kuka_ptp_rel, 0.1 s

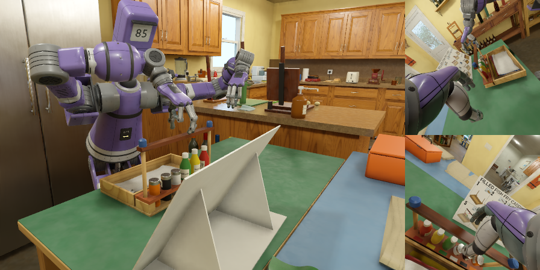R joints 150 25 -94 110 82 -75 71, 496 33 229, -1 0 -100, 95 31 -1, 62, tips 15 10 125, 24 86 125, 6 88 125, -10 41 66. L joints 136 98 -69 111 125 -87 -31, 363 360 260, 4 -5 -100, -58 81 -7, 60, tips 15 -10 125, 24 -84 125, 6 -84 125, -10 -40 66. Torso joints 324. Base. Camera 1218 -372 424, -80 54 -26, 56 83 1

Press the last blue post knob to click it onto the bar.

R: PTP_REL {A1 -0.50, A2 0.10, A3 -0.32, A4 0.60, A5 -1.04, A6 0.31, A7 0.72}
R: GRIP(45.2)
R: SET_thumb({thumb_x -0.2, thumb_y -4.7, thumb_z 0.0})
R: SET_index({index_x 0.0, index_y -1.0, index_z 0.0})
R: SET_middle({middle_x 0.0, middle_y -4.0, middle_z 0.0})
L: GRIP(60.0)
